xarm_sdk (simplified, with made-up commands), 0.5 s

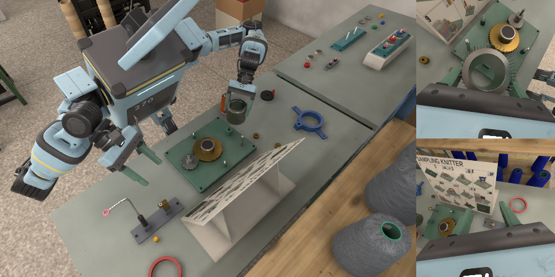R 531 -243 1175, 63 31 -71, 44 -90 0, 60. L 399 225 979, 25 -57 -78, -91 -41 0, 84. Base. Camera 912 -336 1750, -49 38 -78, 66 75 -4
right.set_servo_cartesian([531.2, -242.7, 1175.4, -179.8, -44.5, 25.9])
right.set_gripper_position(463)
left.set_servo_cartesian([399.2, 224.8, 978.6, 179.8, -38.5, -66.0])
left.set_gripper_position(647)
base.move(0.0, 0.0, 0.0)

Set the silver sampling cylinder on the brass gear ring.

right.set_servo_cartesian([530.7, -243.3, 1175.2, -179.8, -44.5, 25.9])
left.set_servo_cartesian([403.9, 144.0, 1004.8, 179.9, -39.2, -69.8])
left.set_gripper_position(570)
base.move(-0.1, -0.1, 0.0)
